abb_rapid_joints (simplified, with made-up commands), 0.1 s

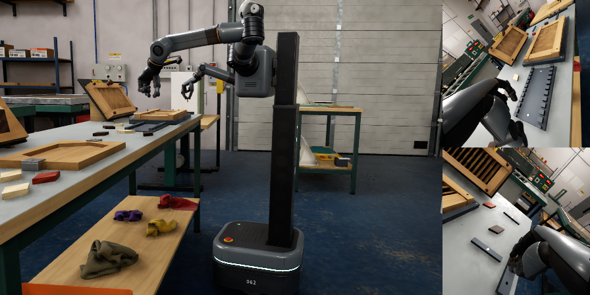R joints 17 66 -1 99 67 -72 3, 596 -451 970, 0 0 -100, 98 19 0, 5, tips 16 35 124, 24 58 126, 6 55 124, -13 41 58. L joints 91 136 -100 123 123 -50 -36, 400 478 995, 0 0 -100, -87 50 0, 26, tips 17 -17 108, 27 -75 109, 6 -43 74, -13 -41 66. Torso joints 619. Base. Camera -316 1897 1051, 27 -95 -17, -96 -28 2
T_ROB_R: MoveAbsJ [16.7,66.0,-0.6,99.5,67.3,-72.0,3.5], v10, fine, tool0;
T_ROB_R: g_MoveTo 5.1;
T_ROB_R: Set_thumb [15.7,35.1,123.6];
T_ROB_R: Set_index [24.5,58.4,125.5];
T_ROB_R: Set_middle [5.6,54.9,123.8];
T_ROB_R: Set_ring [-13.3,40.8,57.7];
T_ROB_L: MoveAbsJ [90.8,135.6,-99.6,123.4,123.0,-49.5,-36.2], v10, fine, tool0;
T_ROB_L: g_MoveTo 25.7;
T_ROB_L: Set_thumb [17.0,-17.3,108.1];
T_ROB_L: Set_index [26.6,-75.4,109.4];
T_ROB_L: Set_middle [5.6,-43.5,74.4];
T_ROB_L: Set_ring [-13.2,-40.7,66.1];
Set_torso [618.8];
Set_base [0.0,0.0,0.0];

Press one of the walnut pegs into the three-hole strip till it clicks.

T_ROB_R: MoveAbsJ [18.2,64.3,-4.4,105.8,62.8,-73.1,11.6], v300, fine, tool0;
T_ROB_R: g_MoveTo 0.0;
T_ROB_R: Set_thumb [17.9,47.0,119.8];
T_ROB_R: Set_index [23.5,48.7,122.3];
T_ROB_R: Set_middle [5.6,52.3,122.8];
T_ROB_R: Set_ring [-13.2,41.0,57.3];
T_ROB_L: g_MoveTo 25.6;
T_ROB_L: Set_thumb [17.4,-16.6,108.1];
T_ROB_L: Set_index [26.9,-75.4,109.3];
T_ROB_L: Set_middle [5.6,-43.4,74.4];
T_ROB_L: Set_ring [-13.3,-40.8,65.7];
